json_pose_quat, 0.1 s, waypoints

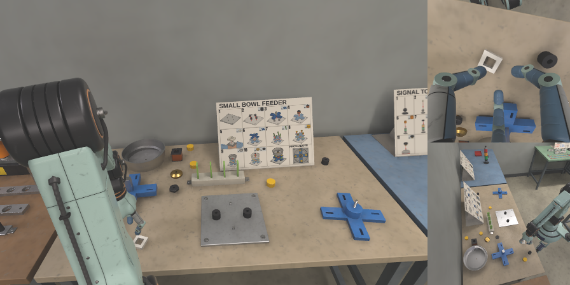R 297 -23 70, 1 -1 -100, 71 71 0, 46, tips 0 -31 146, 27 15 146, -27 15 147. Base. Camera -303 -66 718, 77 -34 -54, -44 -90 -5
{"arm": {"position": [0.297, -0.023, 0.070], "rotation": [0.004, 0.383, 0.924, -0.003], "gripper": 0.046, "thumb": [0.000, -0.031, 0.146], "index": [0.027, 0.015, 0.146], "middle": [-0.027, 0.015, 0.147]}, "base": [0.000, 0.000, 0.000]}

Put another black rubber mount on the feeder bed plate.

{"arm": {"position": [0.307, 0.054, 0.070], "rotation": [-0.005, 0.382, 0.924, -0.005], "index": [0.028, 0.016, 0.146]}}
